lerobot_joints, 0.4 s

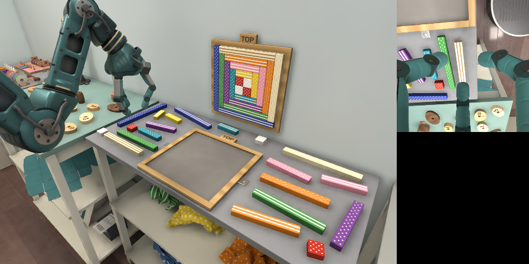R joints -12 19 124 -30 -110 -152, 458 25 192, 0 0 -100, -81 59 0, 44, tips 0 -30 152, 26 15 152, -26 15 152. Torso joints 713. Base. Camera 91 -502 472, 66 54 -52, 62 -79 -3
{"j1.pos": -11.7, "j2.pos": 18.6, "j3.pos": 124.4, "j4.pos": -30.4, "j5.pos": -110.5, "j6.pos": -151.5, "grip.pos": 30, "thumb_x.pos": 0.0, "thumb_y.pos": -30.5, "thumb_z.pos": 152.4, "index_x.pos": 26.3, "index_y.pos": 15.2, "index_z.pos": 152.2, "middle_x.pos": -26.4, "middle_y.pos": 15.2, "middle_z.pos": 152.2, "t1.pos": 712.9, "forward.pos": 0.0, "left.pos": 0.0, "turn_left.pos": 0.0}

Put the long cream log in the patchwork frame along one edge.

{"j1.pos": -11.4, "j2.pos": 18.6, "j3.pos": 124.3, "j4.pos": -30.2, "j5.pos": -110.4, "j6.pos": -151.6, "grip.pos": 30, "thumb_x.pos": 0.0, "thumb_y.pos": -30.4, "thumb_z.pos": 152.5, "index_x.pos": 26.6, "index_y.pos": 15.2, "index_z.pos": 152.3, "middle_x.pos": -26.7, "middle_y.pos": 15.3, "middle_z.pos": 152.2, "t1.pos": 712.9, "forward.pos": 51.6, "left.pos": -5.8, "turn_left.pos": -13.2}
